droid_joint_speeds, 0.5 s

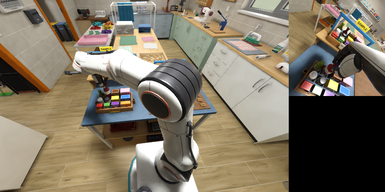R joints -44 13 95 -50 56 48, 572 387 198, 2 0 -100, 100 0 2, 13, tips 21 48 176, 34 81 178, 9 84 178, -15 61 79, -31 60 72. Torso joints 484. Base. Camera 18 149 686, 64 -7 -76, -11 -99 0

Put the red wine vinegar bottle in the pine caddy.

[0.00, 0.06, 0.10, -0.08, -0.14, 0.21, 1.00, 0.000, 0.000, 0.000, 0.000, 0.000, 0.000, 0.000, 0.000, 0.000, 0.000, 0.000, 0.000, 0.000, 0.000, 0.000, 0.000, 0.000, 0.000, 0.000]
